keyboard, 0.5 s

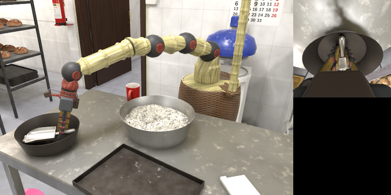R -372 572 871, -27 96 -9, 20 -4 -98, 18. Camera 1550, 0 42 91, 100 1 0

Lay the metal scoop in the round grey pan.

> f7 l1 z24
